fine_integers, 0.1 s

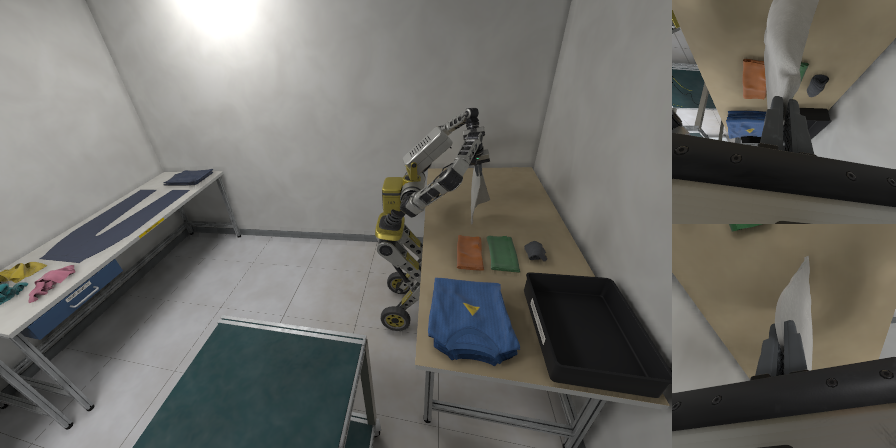R 385 -50 1160, 21 17 -96, -98 1 -22, 3. L 384 159 1205, 16 -48 -86, 98 -2 19, 4. Base. Camera 148 -1687 1913, -29 79 -54, 96 26 -13
38516,-5003,115985,-20395,20113,-452,325,38371,15925,120519,19286,18090,-3048,433,0,0,0

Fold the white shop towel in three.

38542,-5283,116276,-20675,20504,-709,0,38386,16221,119972,19276,18263,-3011,227,-13,-6,0
